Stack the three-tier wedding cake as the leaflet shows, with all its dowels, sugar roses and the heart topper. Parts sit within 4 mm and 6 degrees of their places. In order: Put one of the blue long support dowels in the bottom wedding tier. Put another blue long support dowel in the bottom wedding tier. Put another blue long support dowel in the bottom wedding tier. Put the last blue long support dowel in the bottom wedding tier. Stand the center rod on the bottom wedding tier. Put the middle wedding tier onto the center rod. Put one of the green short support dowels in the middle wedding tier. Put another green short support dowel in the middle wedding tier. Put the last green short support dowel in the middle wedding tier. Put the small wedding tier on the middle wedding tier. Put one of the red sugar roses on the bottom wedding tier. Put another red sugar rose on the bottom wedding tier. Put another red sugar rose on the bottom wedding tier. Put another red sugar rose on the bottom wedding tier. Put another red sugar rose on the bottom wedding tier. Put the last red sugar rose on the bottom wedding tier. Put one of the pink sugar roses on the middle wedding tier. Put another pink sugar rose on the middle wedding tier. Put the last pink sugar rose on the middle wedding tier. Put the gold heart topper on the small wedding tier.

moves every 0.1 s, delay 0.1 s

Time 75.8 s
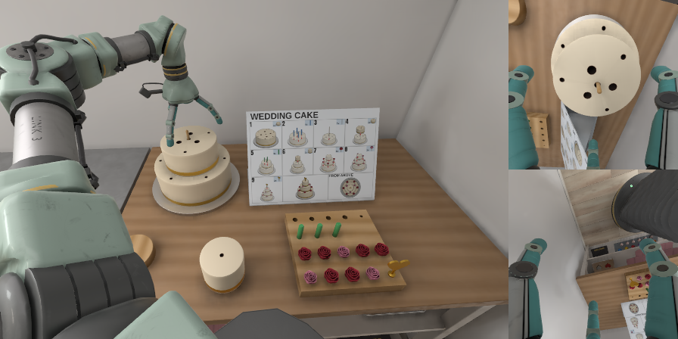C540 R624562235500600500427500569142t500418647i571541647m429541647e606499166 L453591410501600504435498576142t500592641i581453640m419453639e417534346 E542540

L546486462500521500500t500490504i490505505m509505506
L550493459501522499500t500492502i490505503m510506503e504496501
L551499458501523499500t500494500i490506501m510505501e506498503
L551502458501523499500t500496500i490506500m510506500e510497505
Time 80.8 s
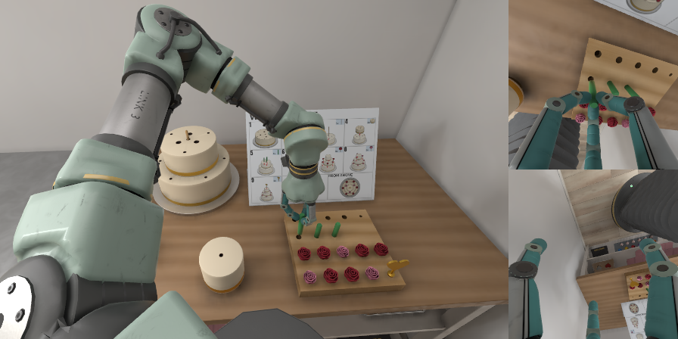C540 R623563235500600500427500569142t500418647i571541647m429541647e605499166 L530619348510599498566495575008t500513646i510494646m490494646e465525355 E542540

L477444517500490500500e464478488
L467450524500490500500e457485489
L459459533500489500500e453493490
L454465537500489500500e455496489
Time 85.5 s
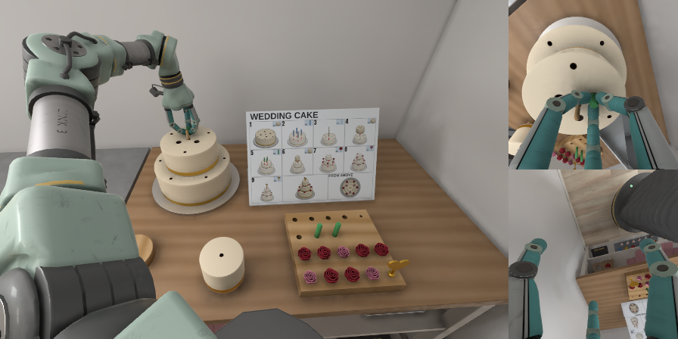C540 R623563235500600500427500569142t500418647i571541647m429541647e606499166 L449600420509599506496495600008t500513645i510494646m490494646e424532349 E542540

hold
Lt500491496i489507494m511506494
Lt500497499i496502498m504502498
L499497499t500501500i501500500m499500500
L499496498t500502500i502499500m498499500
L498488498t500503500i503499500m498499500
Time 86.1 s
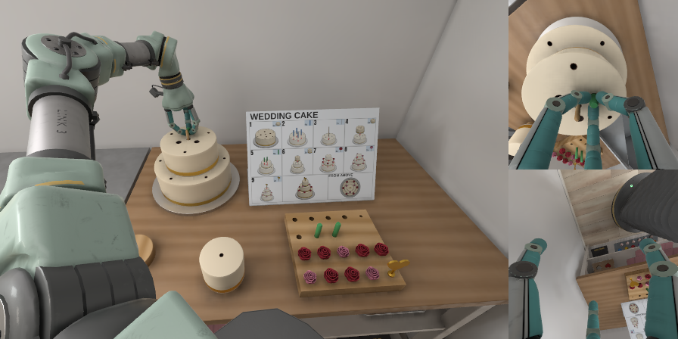C540 R623563235500600500427500569142t500418647i571541647m429541647e606499166 L449600420509599506496495600011t500514646i511493646m488493647e424532349 E542540

L498479496t500504500i504498500m498498500
L499471492t500509500i509495500m491494499
L502469485i508495500
L507471473500501500500m494496500
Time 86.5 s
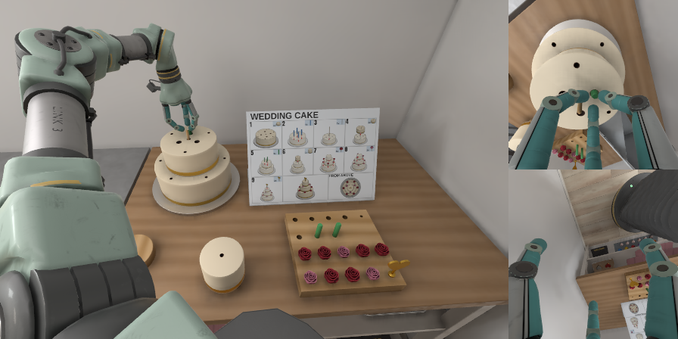C540 R623562235500600500427500569142t500418647i571541647m429541647e606499166 L448595419509599506496494600020t500519646i515491646m484491646e423530348 E542540

L512475461
L516481451t500501501e467497478
L517487447499501500500i501499500e468504479
L516493452499502500500e474508484
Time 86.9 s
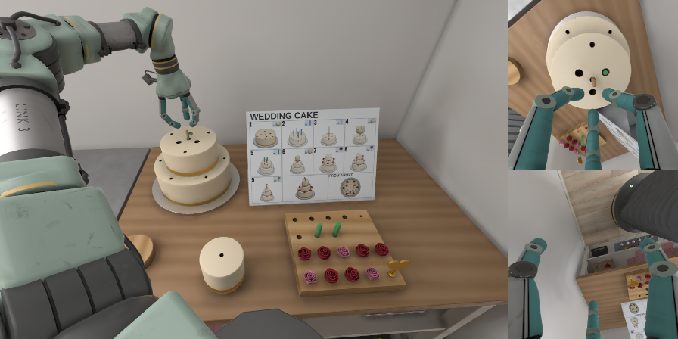C540 R623563235500600500427500569142t500418647i571541647m429541647e606499166 L452586406509599506497494600033t500525647i521488646m478487646e410527340 E542540

L513496462
L508498476
L504499488
L501499496500500500500
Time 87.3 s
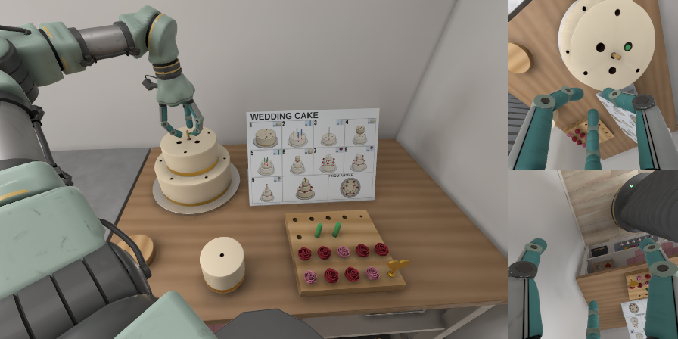C540 R624563235500600500427500569142t500418647i571541647m429541647e606499166 L456585394509599505499495600034t500525647i522487646m478487646e405529337 E542540

hold
hold
L499498498
B497501495
B492502487
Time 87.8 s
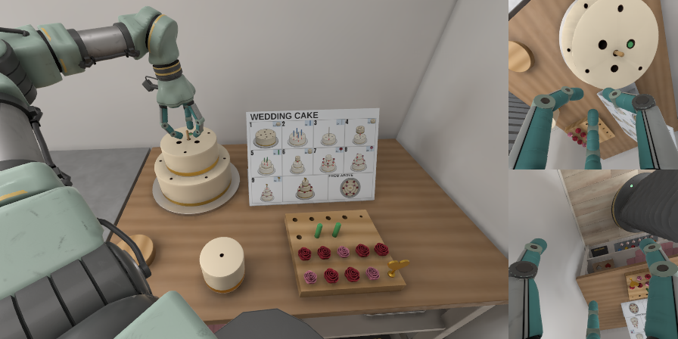C540 R624563235500600500427500569142t500418647i571541647m429541647e606499166 L456586394509599505499495600034t500525647i522487646m478487646e405529337 E542540

B485504476
B479506467
B474508458
B469510450
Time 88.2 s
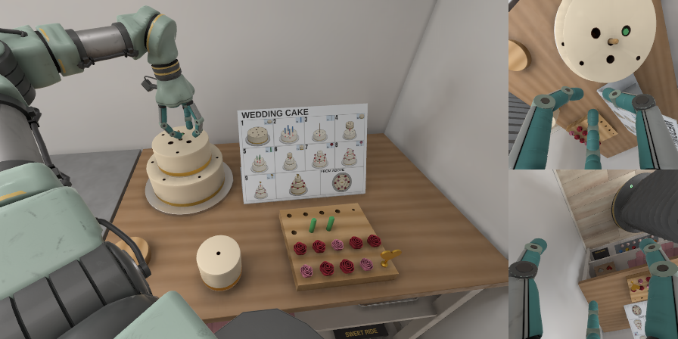C541 R623563234500600500427500569142t500418647i571541647m429541647e605499165 L456585393509599505499495600034t500525647i522487646m478487646e404529335 E542540

B464512442
B460514435
B457515429
B454516425
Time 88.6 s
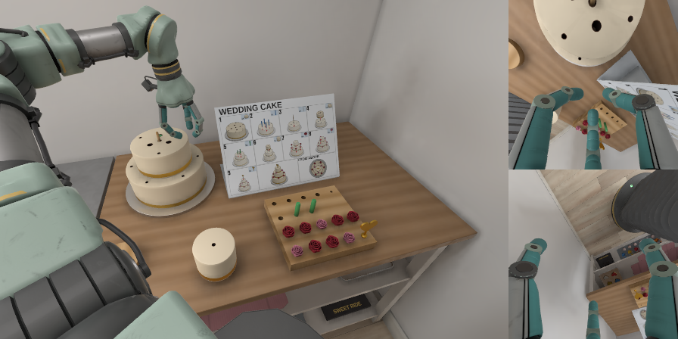C540 R623563235500600500427500569142t500418647i571541647m429541647e602499162 L456585394509599505499495600034t500525647i522487646m478487646e405529337 E542540

B452516421
B451517418
B450518417
B449518417
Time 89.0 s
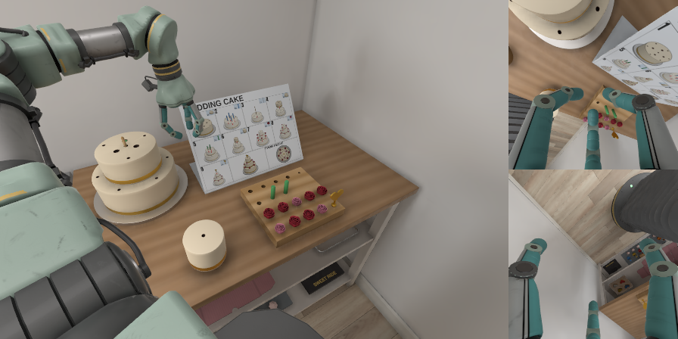C540 R623563235500600500427500569142t500418647i571541647m429541647e606499166 L456585394509599505499495600034t500525647i522487646m478487646e405529337 E542540

B450518418
B451517420
B453516424
B456515428
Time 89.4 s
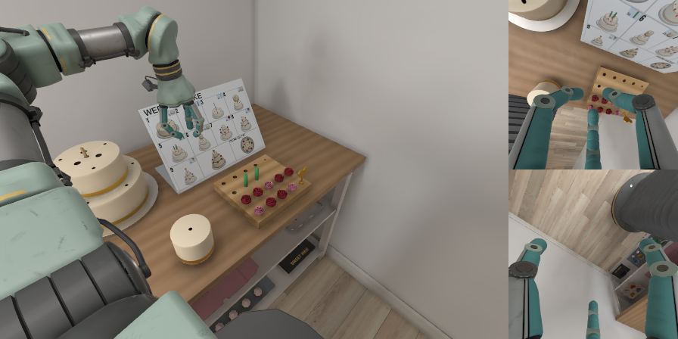C540 R624563235500600500427500569142t500418647i571541647m429541647e606499167 L456585394509599505499495600034t500525647i522487646m478487646e405529337 E542540

B460514433
B464512440
B468511448
B473509456
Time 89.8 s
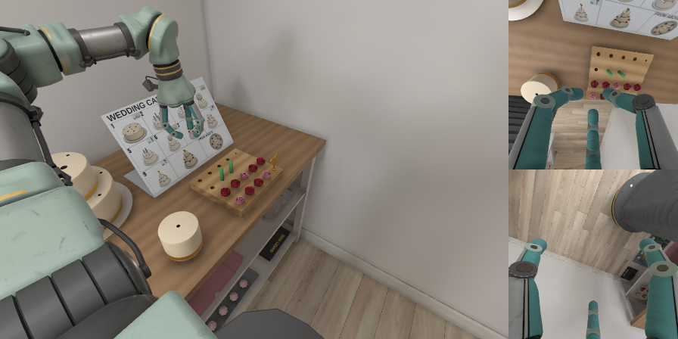C540 R624563235500600500427500569142t500418647i571541647m429541647e607499167 L456585394509599505499495600034t500525647i522487646m478487646e406529337 E542540

B478507464
B484504474
B490503484
hold
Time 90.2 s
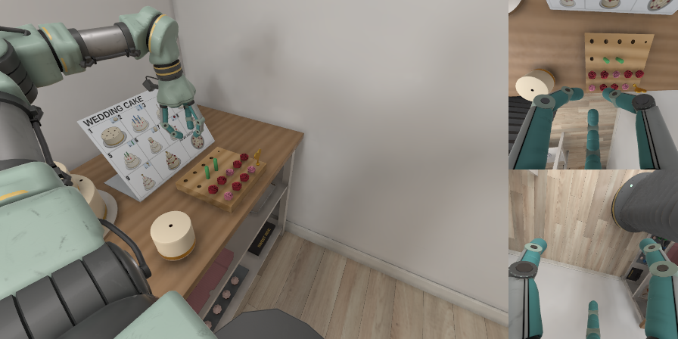C540 R624563235500600500427500569142t500418647i571541647m429541647e607499167 L457585394509599505499495600034t500525647i522487646m478487646e406529337 E542540

hold
hold
hold
hold
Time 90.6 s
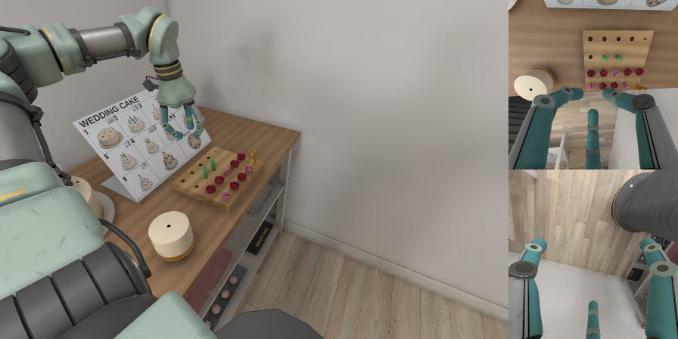C540 R624563235500600500427500569142t500418647i571541647m429541647e606499166 L456586394509599505499495600034t500525647i522487646m478487646e405529337 E542540

hold
hold
hold
hold
